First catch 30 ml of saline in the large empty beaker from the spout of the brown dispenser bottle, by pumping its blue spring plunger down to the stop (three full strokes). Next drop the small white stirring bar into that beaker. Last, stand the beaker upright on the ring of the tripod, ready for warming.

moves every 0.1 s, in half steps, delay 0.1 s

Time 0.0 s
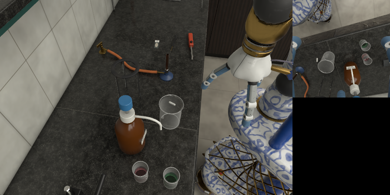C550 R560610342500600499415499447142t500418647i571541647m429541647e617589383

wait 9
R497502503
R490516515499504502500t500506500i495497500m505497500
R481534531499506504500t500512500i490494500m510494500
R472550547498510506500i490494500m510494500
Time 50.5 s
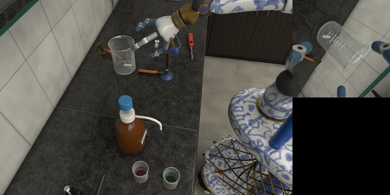C550 R502623419422562508439421508115t500436647i557533647m442534647e631582402

R541466496
R530474497
R515486498
hold
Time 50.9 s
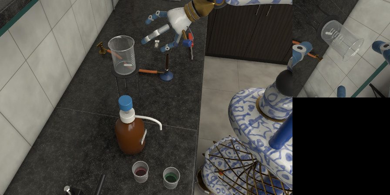C550 R509617419422562508439422508116t500436647i558534647m442534647e638581403

hold
hold
hold
hold
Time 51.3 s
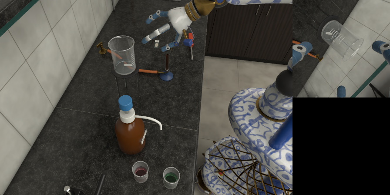C550 R509617419422562508438422508116t500436647i558534647m442534647e638581403

hold
hold
hold
hold
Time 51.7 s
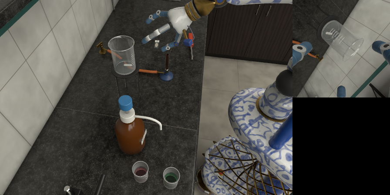C550 R509617419422562508438422508116t500436647i558534647m442534647e638581403

hold
hold
hold
hold
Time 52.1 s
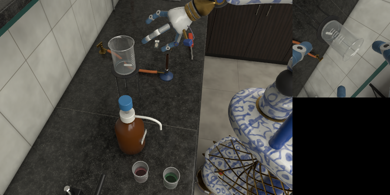C550 R509617419422562508438422508116t500436647i558534647m442534647e638581403

hold
hold
hold
hold
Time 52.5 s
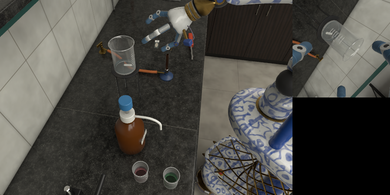C550 R509617419422562508438422508116t500436647i558534647m442534647e638581403

done
